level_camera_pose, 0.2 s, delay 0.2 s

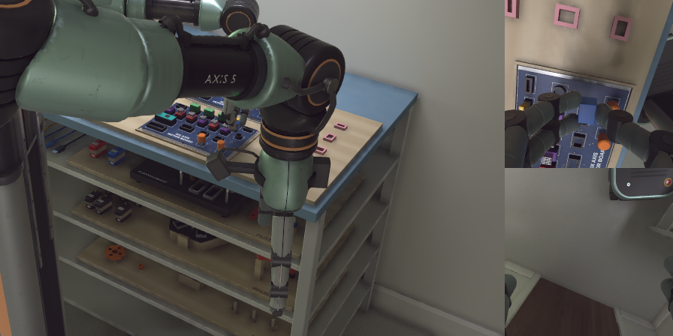R 60 516 599, 0 100 0, 0 0 100, 126, tips 0 -75 146, 12 74 147, -12 74 147. L 10 719 1256, 1 100 2, -36 2 -93, 10, tips 0 13 145, 12 -14 146, -12 -14 146. Base. Camera 1584, 4 55 83, 100 -6 0
R515629400500600500500500600126t500500500i500500500m500500500 L502680564501600502464502407010t500500500i500500500m500500500 B500500500

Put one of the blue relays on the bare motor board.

L494684568502600503451503413000t500492497i500507498m500507497
